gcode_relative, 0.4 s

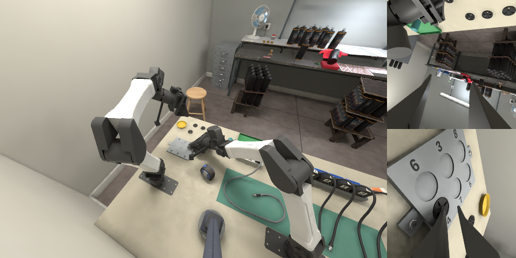R 299 236 827, 24 79 -56, 15 54 83, 18. L 339 286 1029, 56 -62 -54, 68 72 -13, 55. Camera -88 34 1445, 61 29 -74, 43 -90 0

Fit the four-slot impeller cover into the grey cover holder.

T1 G91 G1 X-12.4 Y-20.4 Z75.7 A-0.3 B0.4 C0.6 S68.7
T2 G91 G1 X0.0 Y0.0 Z0.0 A0.1 B-0.1 C0.0 S54.8
